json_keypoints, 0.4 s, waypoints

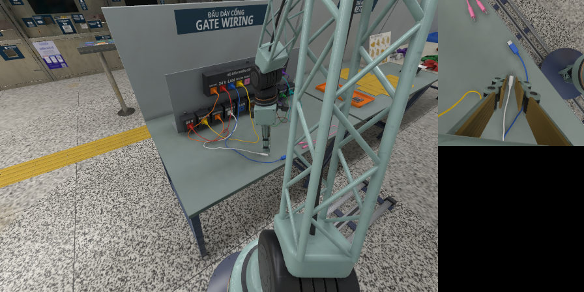R 442 -309 67, -14 -15 -98, -71 70 0, 21. Base. Head -29 44. Camera 53 170 630, 62 -35 -70, -48 -88 0
{"arm": {"points": [459.6, -291.6, 184.9, 457.0, -323.7, 67.5, 427.8, -295.2, 67.4]}, "base": [0.0, 0.0, 0.000], "head": [-0.505, 0.776]}

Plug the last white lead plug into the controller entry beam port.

{"arm": {"points": [464.2, -287.4, 143.7, 460.8, -319.5, 26.3, 431.8, -290.8, 26.4]}, "base": [-0.1, 0.0, 0.000]}
